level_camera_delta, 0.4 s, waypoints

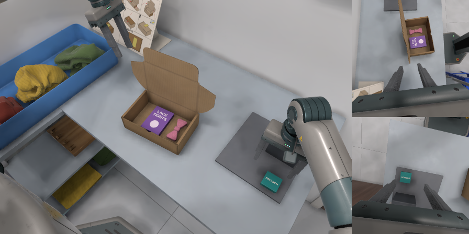R 279 702 331, 0 100 0, -81 -1 59, 97. L -204 577 733, 26 95 -17, -52 -1 -86, 50. Base. Camera 828, -2 81 59, 100 3 0

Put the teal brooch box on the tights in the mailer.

R522569485499501499500 L500500500 B500500500
